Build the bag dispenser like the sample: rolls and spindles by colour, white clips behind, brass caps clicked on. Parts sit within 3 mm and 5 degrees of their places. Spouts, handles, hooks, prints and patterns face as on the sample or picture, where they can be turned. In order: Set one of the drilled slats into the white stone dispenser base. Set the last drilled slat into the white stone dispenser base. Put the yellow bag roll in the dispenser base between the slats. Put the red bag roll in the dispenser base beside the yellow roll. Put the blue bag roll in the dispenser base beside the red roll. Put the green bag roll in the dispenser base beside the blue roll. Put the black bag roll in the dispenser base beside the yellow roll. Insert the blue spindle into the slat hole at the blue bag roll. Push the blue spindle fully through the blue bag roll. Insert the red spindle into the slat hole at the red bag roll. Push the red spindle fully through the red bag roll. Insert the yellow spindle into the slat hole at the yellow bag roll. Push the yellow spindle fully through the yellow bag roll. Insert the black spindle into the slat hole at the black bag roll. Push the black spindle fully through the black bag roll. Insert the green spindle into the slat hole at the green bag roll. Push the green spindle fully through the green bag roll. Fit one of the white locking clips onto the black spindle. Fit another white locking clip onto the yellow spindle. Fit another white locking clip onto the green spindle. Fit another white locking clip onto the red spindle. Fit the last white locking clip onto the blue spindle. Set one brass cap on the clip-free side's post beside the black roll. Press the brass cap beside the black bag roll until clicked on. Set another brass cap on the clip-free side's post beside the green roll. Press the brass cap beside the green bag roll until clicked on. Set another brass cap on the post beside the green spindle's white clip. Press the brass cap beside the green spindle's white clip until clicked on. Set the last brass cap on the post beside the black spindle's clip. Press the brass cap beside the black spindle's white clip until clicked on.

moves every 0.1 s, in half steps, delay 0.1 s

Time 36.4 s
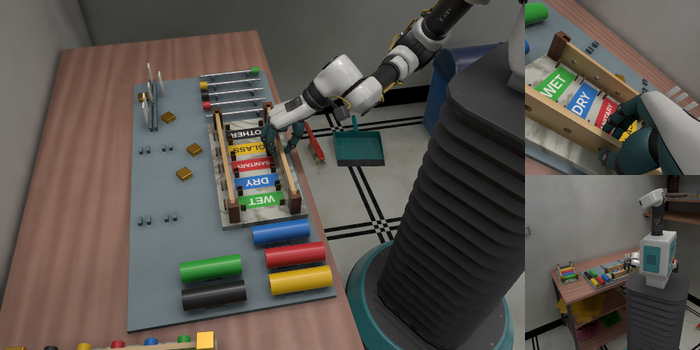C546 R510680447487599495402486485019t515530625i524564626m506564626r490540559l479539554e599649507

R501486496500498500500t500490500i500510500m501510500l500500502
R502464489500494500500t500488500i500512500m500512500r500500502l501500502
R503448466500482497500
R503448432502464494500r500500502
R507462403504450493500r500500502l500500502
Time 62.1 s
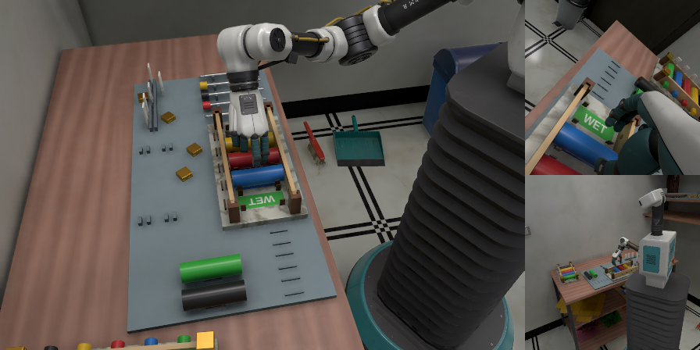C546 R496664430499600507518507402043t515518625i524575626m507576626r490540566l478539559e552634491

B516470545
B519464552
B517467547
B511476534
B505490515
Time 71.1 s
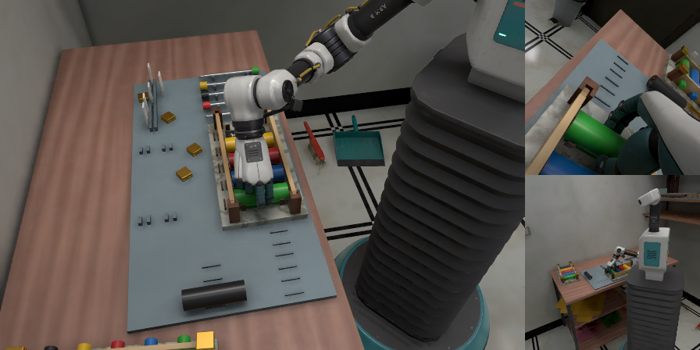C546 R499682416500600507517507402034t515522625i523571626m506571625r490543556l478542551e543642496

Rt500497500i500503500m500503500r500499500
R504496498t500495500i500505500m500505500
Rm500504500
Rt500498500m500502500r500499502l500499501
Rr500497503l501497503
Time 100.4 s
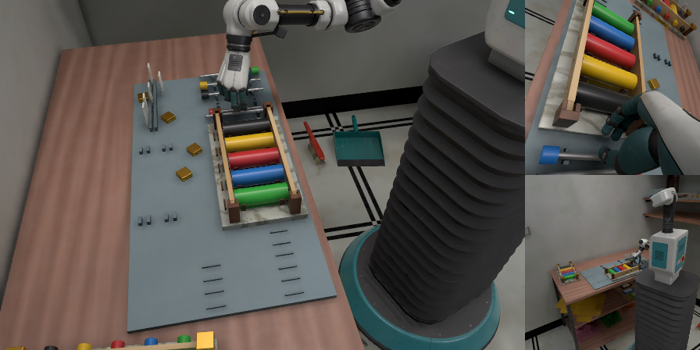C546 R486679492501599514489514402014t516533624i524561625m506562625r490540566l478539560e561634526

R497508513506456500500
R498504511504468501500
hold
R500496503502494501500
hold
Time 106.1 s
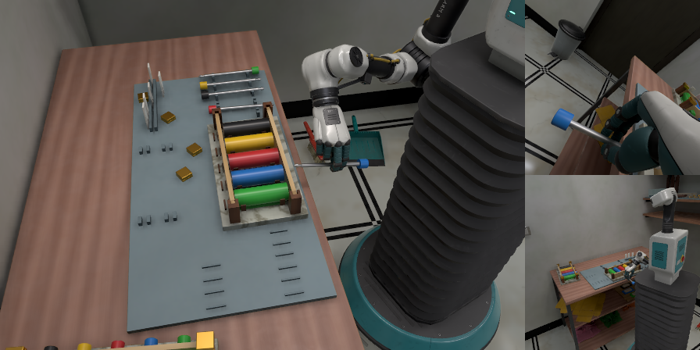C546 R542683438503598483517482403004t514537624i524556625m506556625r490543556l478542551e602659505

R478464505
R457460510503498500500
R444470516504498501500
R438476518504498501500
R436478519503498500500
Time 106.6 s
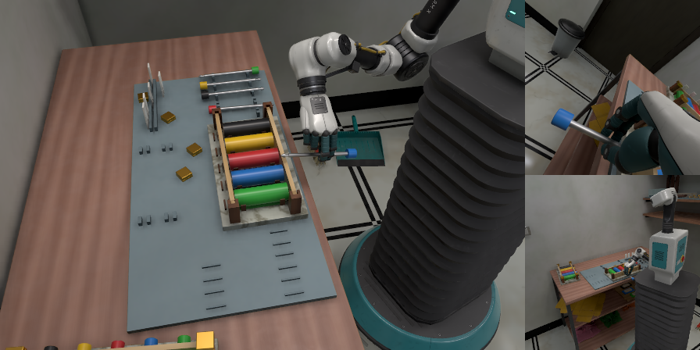C546 R530676442502599485518485403004t514537624i524556625m506556625r490543556l478542550e589655509

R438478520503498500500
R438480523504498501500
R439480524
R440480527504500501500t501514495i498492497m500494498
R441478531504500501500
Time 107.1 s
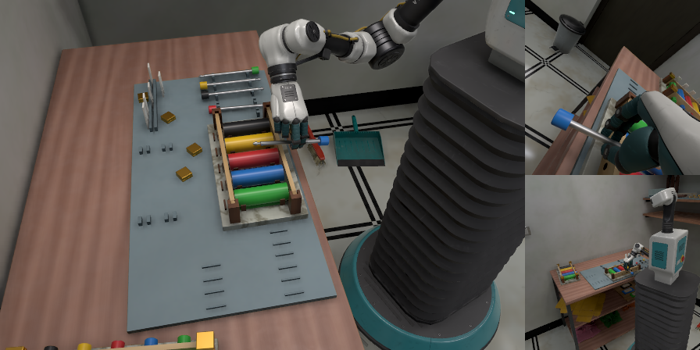C546 R514672449502599488519488403004t514537624i523556625m506557625r490543556l478542550e574648513

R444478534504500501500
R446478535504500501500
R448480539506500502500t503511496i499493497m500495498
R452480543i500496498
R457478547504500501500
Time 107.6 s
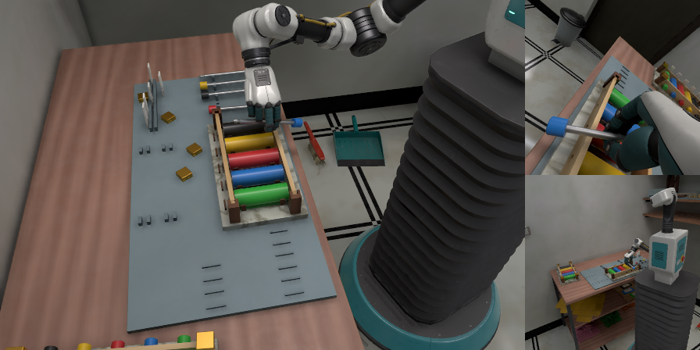C546 R500667459502600492520492402000t515544622i523552624m506552624r490543556l478542550e563640516

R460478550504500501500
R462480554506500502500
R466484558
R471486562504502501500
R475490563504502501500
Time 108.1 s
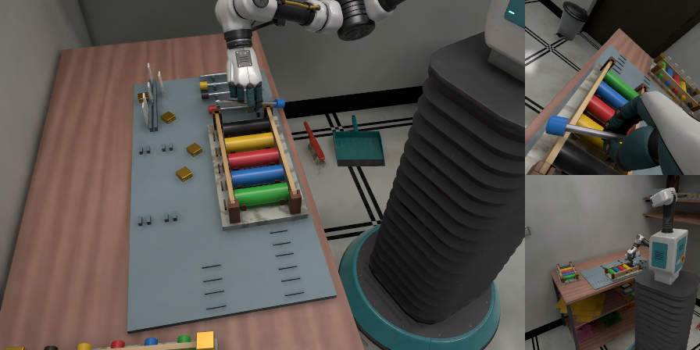C546 R492664472501600495519495402000t515545622i524552624m506552624r490543556l478542550e557633522

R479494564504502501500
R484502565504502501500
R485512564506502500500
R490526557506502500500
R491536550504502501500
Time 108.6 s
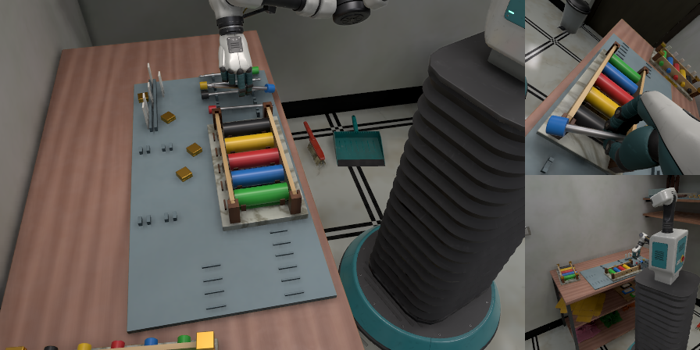C546 R487668490501600499517499402000t515545622i524552624m506552624r490543556l478542550e556627528

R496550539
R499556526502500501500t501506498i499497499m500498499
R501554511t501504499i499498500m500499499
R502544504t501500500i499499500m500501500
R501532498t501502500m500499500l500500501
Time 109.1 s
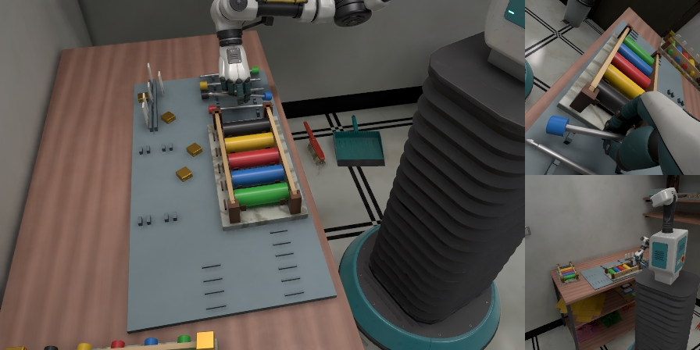C546 R486681495500600500517500402000t515543622i523553625m506554624r490543556l478542551e557629526

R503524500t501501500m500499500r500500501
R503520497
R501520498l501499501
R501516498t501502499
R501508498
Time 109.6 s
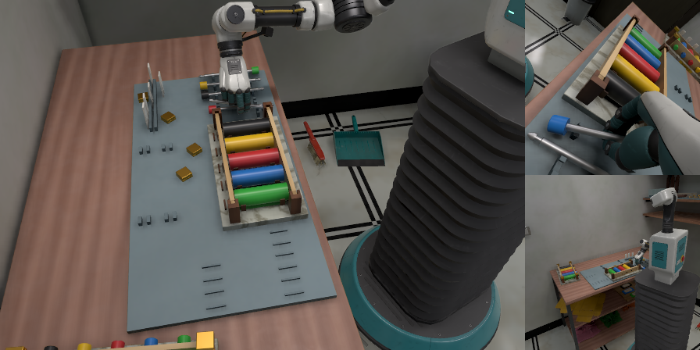C546 R486687495500600500517500402000t515543623i523553625m506553624r490543557l478541552e557631523

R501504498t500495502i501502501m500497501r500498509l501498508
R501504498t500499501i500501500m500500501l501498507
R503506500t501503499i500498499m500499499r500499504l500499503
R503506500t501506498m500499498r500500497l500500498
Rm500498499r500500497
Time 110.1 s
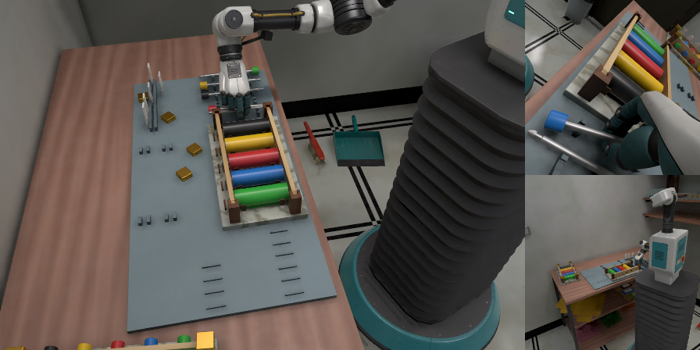C546 R485689495500600500517500402000t515543623i523554625m506552624r490541563l479539557e556631522

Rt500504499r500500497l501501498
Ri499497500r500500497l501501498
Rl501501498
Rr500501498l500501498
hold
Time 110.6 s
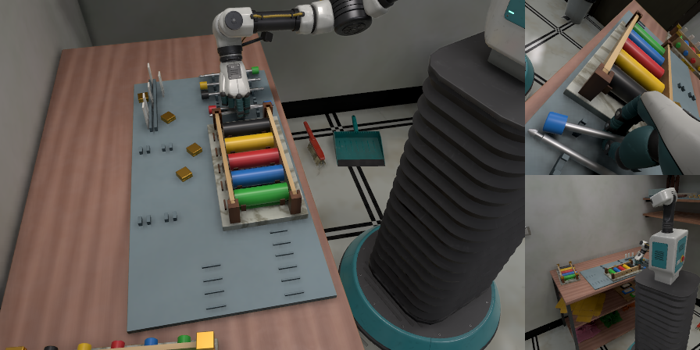C546 R485689495500600500517500402000t515543623i523553625m506552625r490541559l479541553e556631522

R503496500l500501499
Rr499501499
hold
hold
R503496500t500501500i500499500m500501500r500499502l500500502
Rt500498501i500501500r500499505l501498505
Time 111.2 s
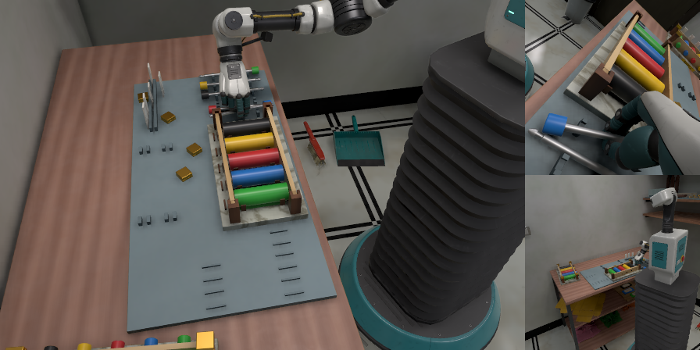C546 R485689495500600500517500402000t515542624i523553625m506552625r490542558l478541553e556631522

Rt500489501i501510500m500510501r500499503
Ri501511499r500500502l500500503
Ri500508500r500500502l500500502
hold
Rt500499500i500500501r500500502
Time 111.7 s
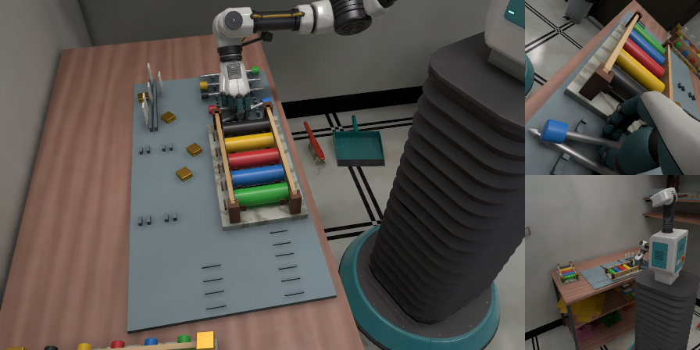C546 R485689495500600500517500402016t515532625i524563625m506562626r490541563l478540558e556631522

Ri500499500r500500502l500499501
hold
hold
Rr500499501l501500500
hold
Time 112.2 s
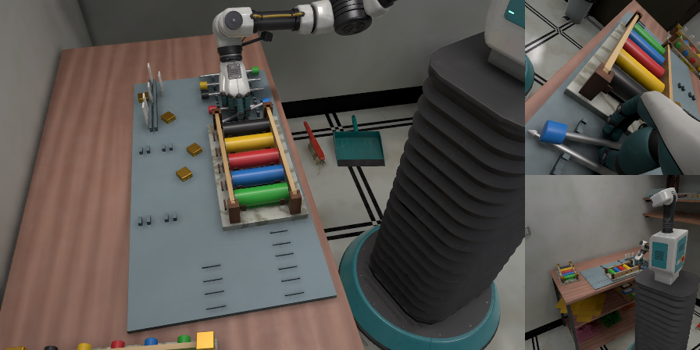C546 R485689495500600500517500402016t515531625i524562625m506562626r490540566l479539559e556631522

hold
R504486498
R504474498
R503466500
R503464503
R503468500
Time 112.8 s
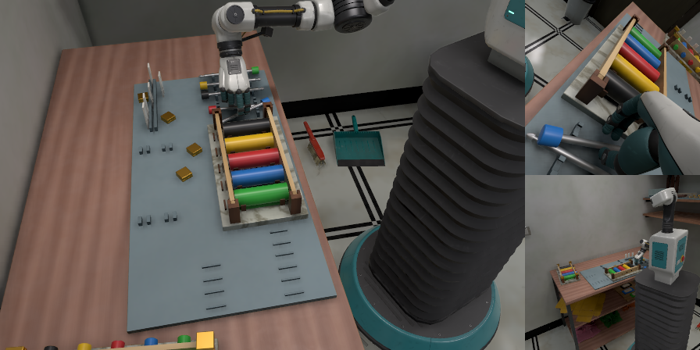C546 R485683495500600500517500402016t515531625i524562625m506562626r490540566l479539559e557630524

R503476500
R503486500
hold
hold
R504496498500488500500
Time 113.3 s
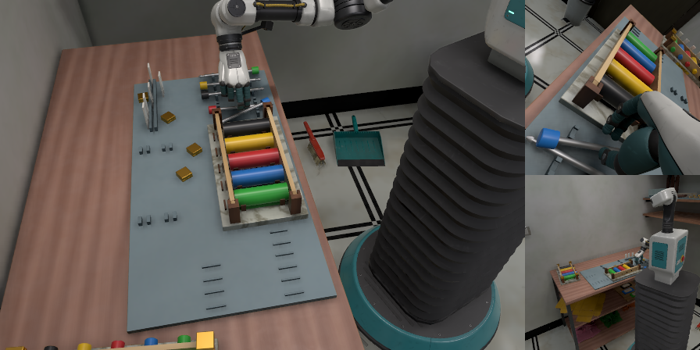C546 R485681495500600500517500402016t515531625i524562625m506562626r490540566l479539559e557630526

R504496498500476500500
R504496498500464500500
R504498501500460500500
R506498500500464500500
R506496500500474500500
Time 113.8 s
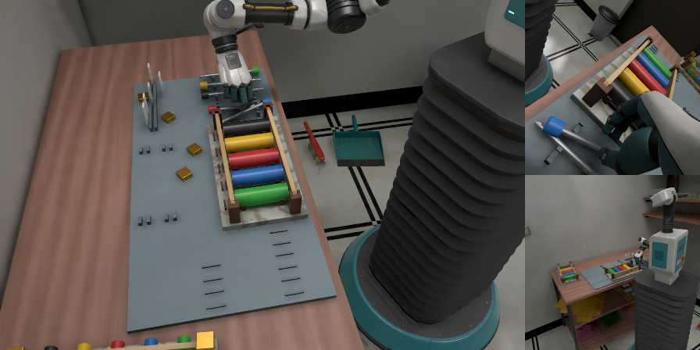C546 R486682495500600499544499410016t515531625i524562625m506562626r490540566l479539559e551628517

R504496501502486501500
R504496501
hold
hold
hold
R501506498502500494500
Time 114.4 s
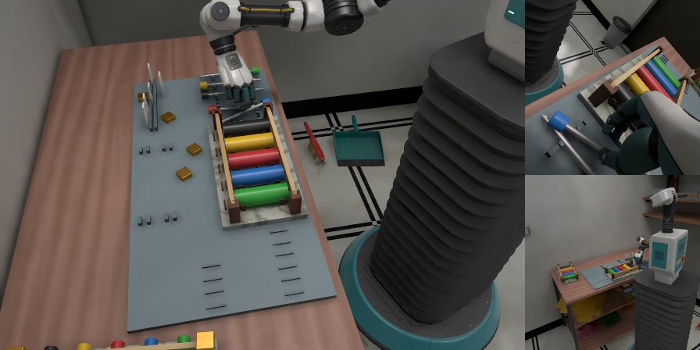C546 R486682496500600500549500413016t515531625i524562625m506562626r490540566l479539559e550627515

R501516498505500491500
R503526497506500490500
R504530498507500492500
R504522498
R504512498t500506500i500495500m500494500
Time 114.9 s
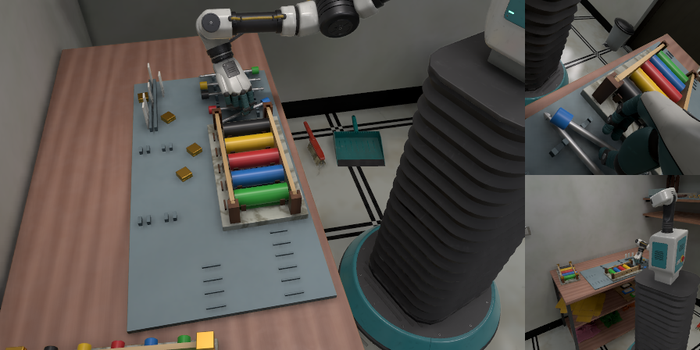C546 R486688495507600504549500413016t515531625i524562625m506562626r490540566l479539559e544623506

hold
R506500500t500506500i500495500m500494500
Rt500500499i500495500m500494500
Rt500500499i500495500m500499499
Rt500506498i500499499m500497498
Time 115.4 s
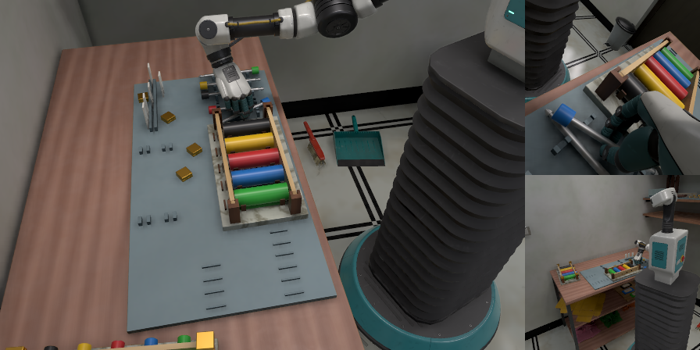C546 R486690495507600504549500413007t515534625i524556626m506556626r490540566l479539559e544623505

Rt501514496i499498498m500496497r500501498l500500499
Rt502519494i498495497m499493497r500500497l500500497
Rt502519494i498493497m499492496r500500497l501500497
R504496498t502517494i499493498r500500497
Rr500500497l501501497
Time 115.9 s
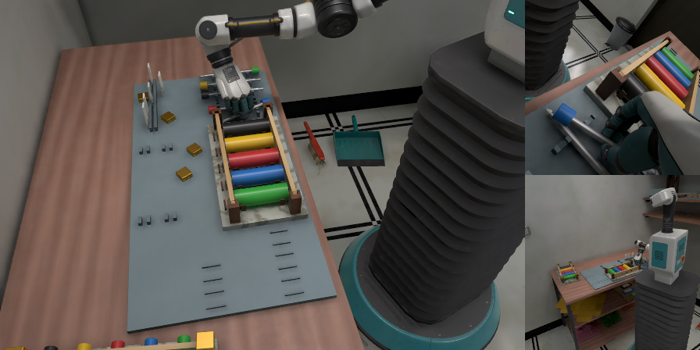C546 R486690496507600504549500413005t515537624i523556625m506556626r490540563l479539556e544622505

Rr500500497
Rr500500497l500500498
R504482498r500501497l500500498
R504460498
R506428500
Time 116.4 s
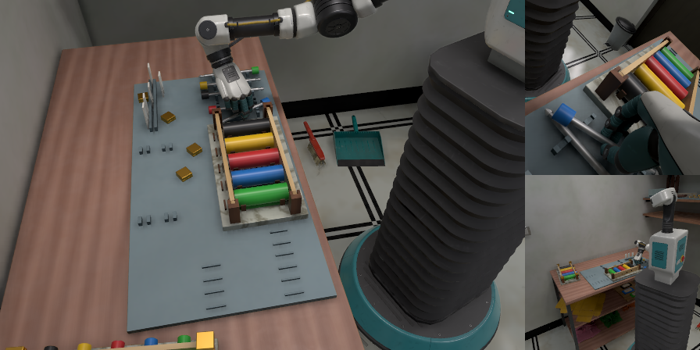C546 R486687495507600504549500413005t515537624i524556625m506556625r490541558l479540553e545623506

R508402499r500501498l500501499
R516392490498502499500
R531400474496506499500
R550422451496508499500r499501499l500501499
R571450432493512499500
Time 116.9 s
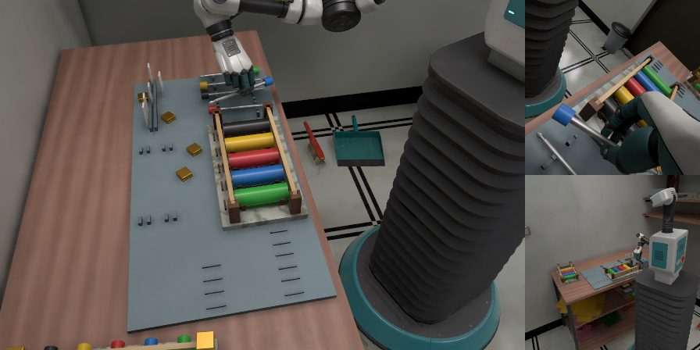C546 R489666492506600503547499412005t515537624i524556625m506556625r490541557l478541552e551626520

R582476420491514498500
R587496417490514499500
R586508415490514499500
R584516417490514499500
R583518419490516499500
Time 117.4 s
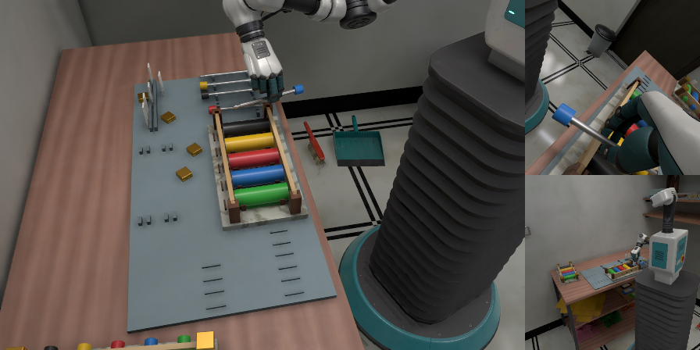C546 R509663472507600496537494407005t515537624i524556625m506556625r490542556l478542551e564634530

R584520417490516499500
R584518417492514501500
R582516417492514501500
R583518419490514502500
R581522422490514502500i498492497r500501500
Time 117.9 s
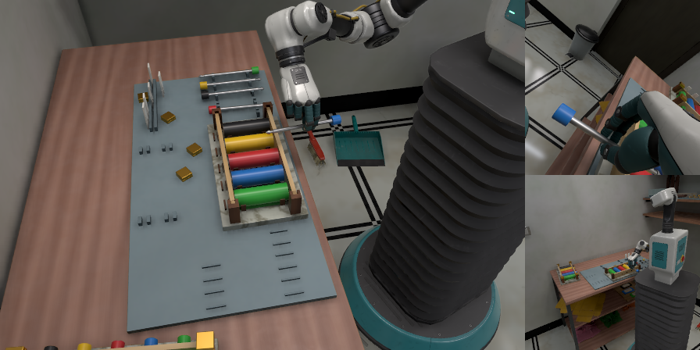C546 R530668451505599488525487404005t515537624i524556625m506556625r490542556l478542551e582649522

R569534432493512502500
R550550451496508499500
R529560472498504499500
R510554488
R503536497
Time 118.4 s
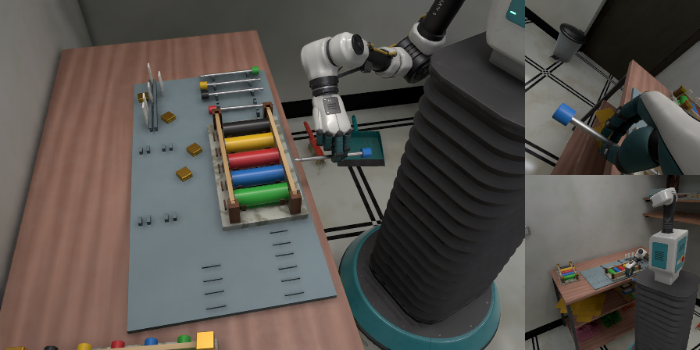C546 R543681439504598483518483403005t515537624i524556625m506556625r490543556l478542551e601659506

R500516500
hold
hold
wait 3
R498498496
hold
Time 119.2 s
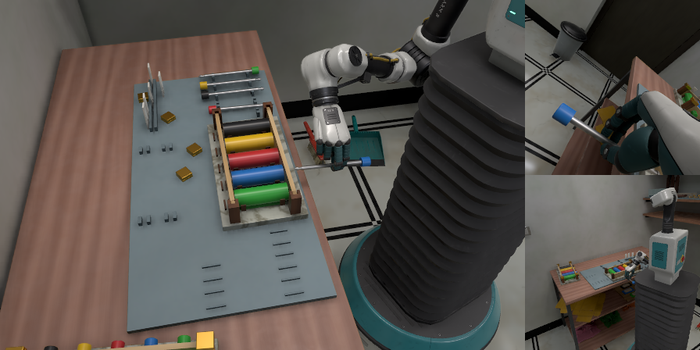C546 R543683439504598483518483403005t515537624i524556625m506556625r490543556l478542551e601659505

hold
hold
R490498497
R480500493501498498500
R474500493
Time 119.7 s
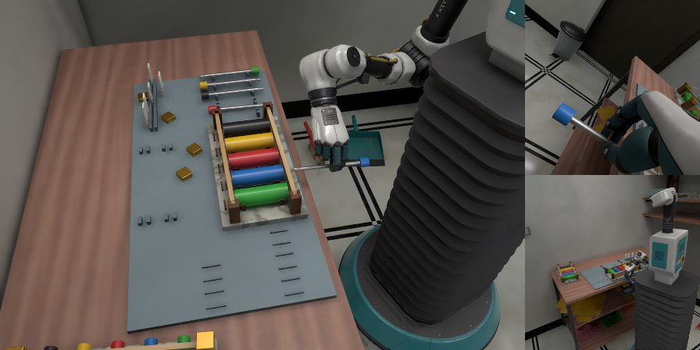C546 R540684438504599483518483403005t515537624i524556625m506556625r490543556l478542551e599658504

R477498493
R485498495
hold
hold
hold
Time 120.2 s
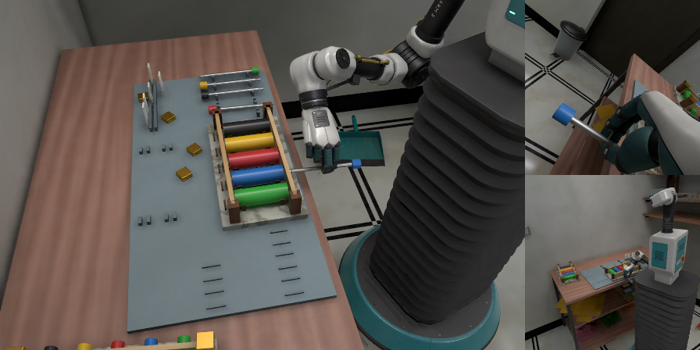C546 R537684437505599484518483403005t515537624i524556625m506556625r490543556l478542551e596658503

hold
hold
R503498500
hold
Rt501516495i498491496m500493497
hold
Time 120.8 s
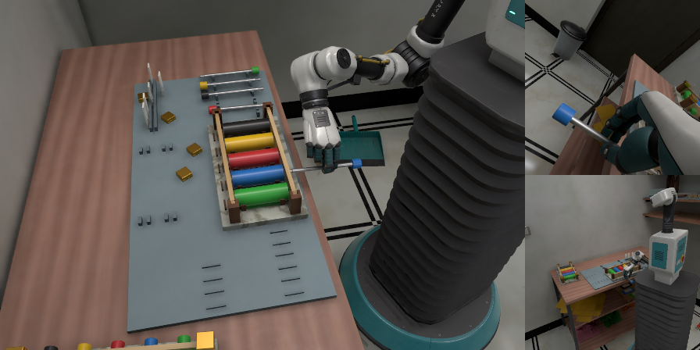C546 R537684438504599484518483403005t515537624i523556625m507556625r490543556l478542551e596658503

hold
R494498498
R485498495
R474496493
R464496490
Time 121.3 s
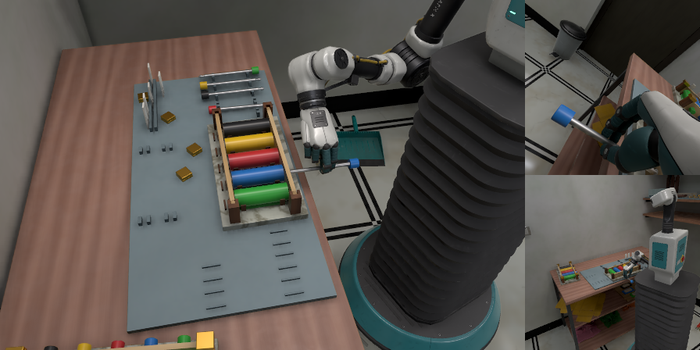C546 R534684437504599484518483403005t515536625i523556625m507556625r490543556l478542551e594658502

R445494487
R431496485
R435496486
R454496489
R478496495
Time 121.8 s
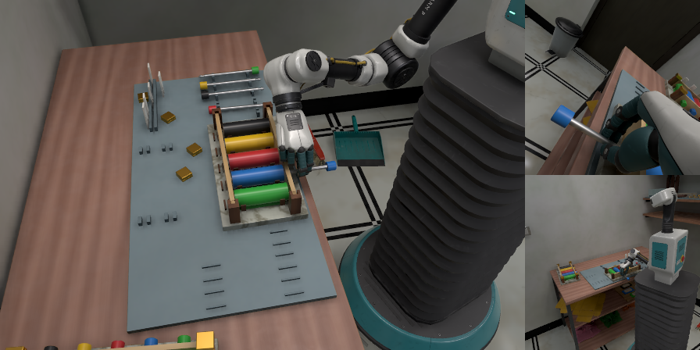C546 R520684434505599484518483403005t515536625i523556625m507556625r490543556l478542551e581654497

hold
hold
hold
Rt502517494i499493497
Rt501509498i500496499m499496499
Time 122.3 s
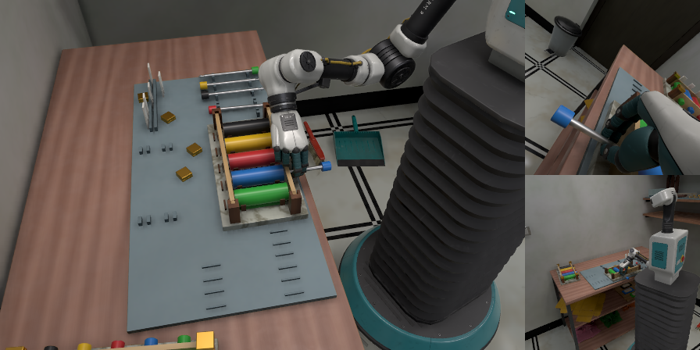C546 R519684434505599484518483403005t515536625i523556625m507556626r490543556l478542551e580654497

Rt499500500i499500500m500499500
R503498500t500498500i500502500m500502500
Rt500496500i500504500m500504500
Rt500496500i500504500m500504500
Rt500497500m500504500
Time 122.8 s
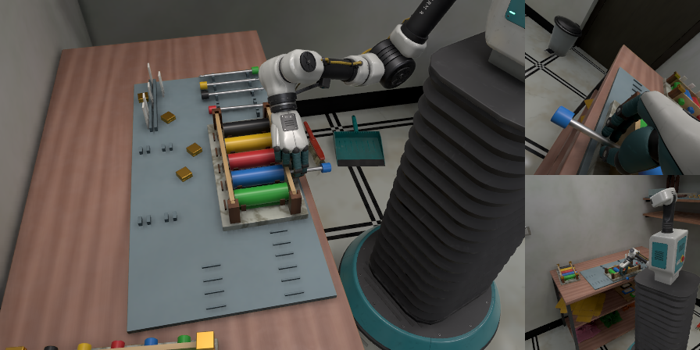C546 R519684434504599484518483403014t514532625i523560625m507561626r490543556l478542551e581654497

Ri500501500m500502499r500498504l500499501
Rt501500499r500499504l501498505
R504494498r500497504l500499504
R517482502i501501500m499500500r500499505l500499503
R535466509t500501500r500499505l500500502
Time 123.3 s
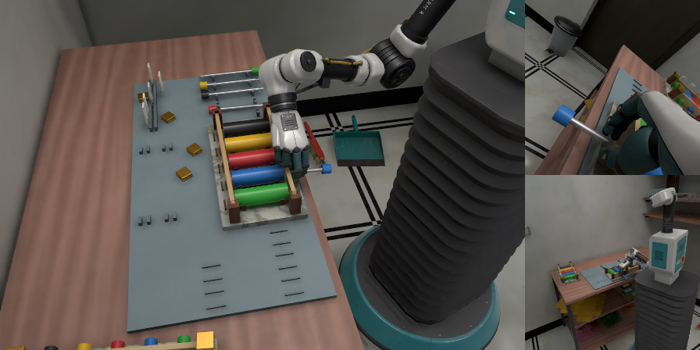C546 R520683434505599484518483403015t515531624i523561625m507562625r490540561l478540555e581654497

R561454521r500501503
R583450526r500500502l501500502
R592462529r500500502
R583484526499502502500l500500502
R565520519l500500502
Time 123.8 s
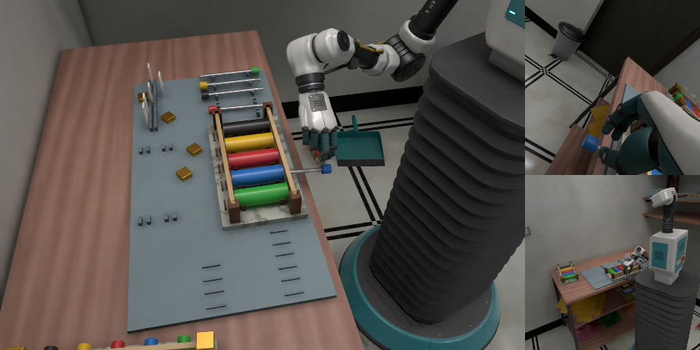C546 R540674441503599483518483403015t515532624i524562625m506562625r490540566l478540558e593656510

R545550512
R525564505
R510556501
R493532496
R481506494
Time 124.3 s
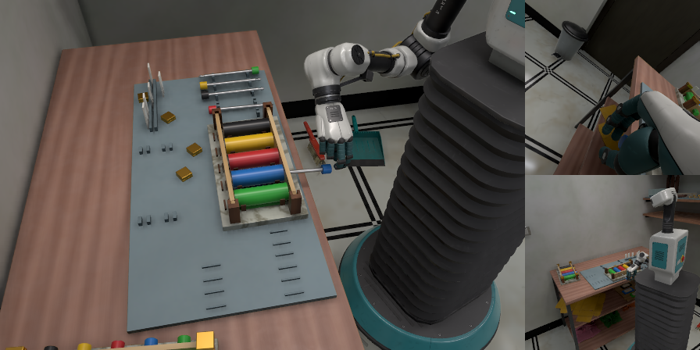C546 R544686442503598483518483403015t515532624i524562625m506562625r490540566l478540559e603658511

R472490492
R470486492
R465486491m500499500
R462490492
R461496490
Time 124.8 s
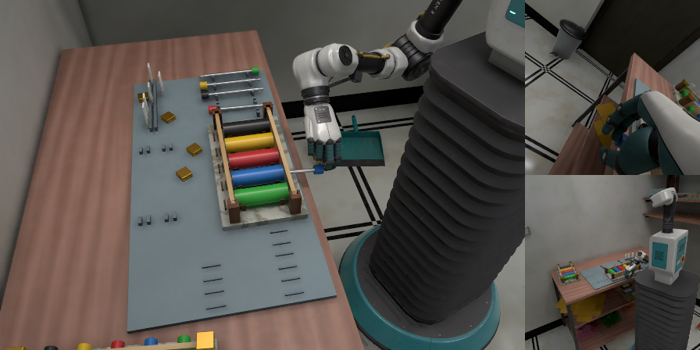C546 R536684441503598483518483403014t515532624i524562625m506561625r490540566l478540559e595657509

R462500492
R470502492
R478500495
R483498496
R485496495
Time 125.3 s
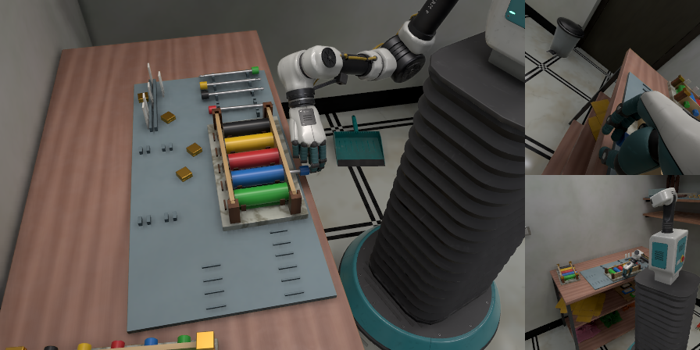C546 R528685440504598483518483403014t515532624i524562625m506561625r490540566l478540559e589656506

R490496497
hold
hold
hold
R487498497
R472498492
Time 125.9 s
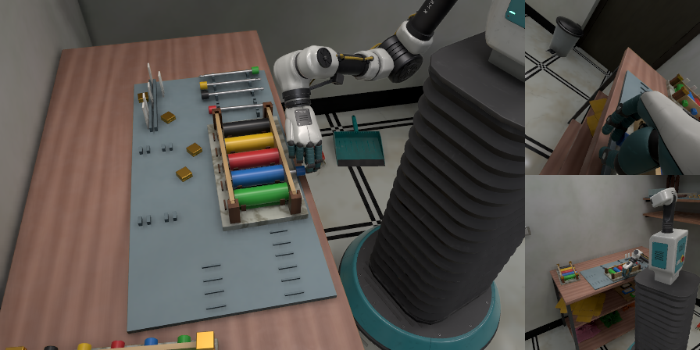C546 R525685439503598483518483403014t515532624i524562625m506561625r490540566l478540559e587655505

R468496491
R477498493
R487498497
hold
R498496499
